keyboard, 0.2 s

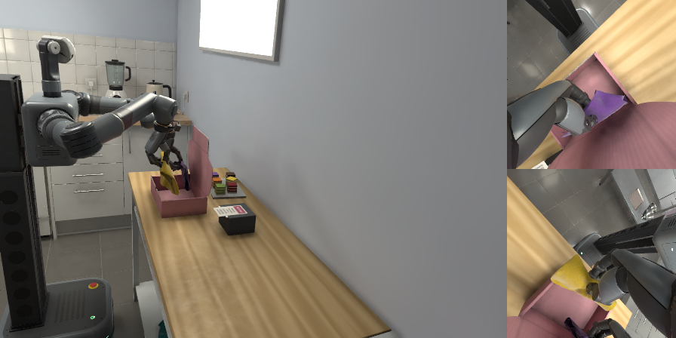R -304 451 1333, 34 84 42, -80 50 -34, 0, tips 16 45 120, 24 58 124, 6 58 123, -13 54 121. L -278 518 1533, 71 65 26, 58 -76 30, 0, tips 17 -44 121, 25 -59 125, 6 -58 124, -13 -52 121. Base. Camera 1478, 3 32 95, 100 -9 0

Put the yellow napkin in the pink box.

L> d3 f12 w2 i1 l1
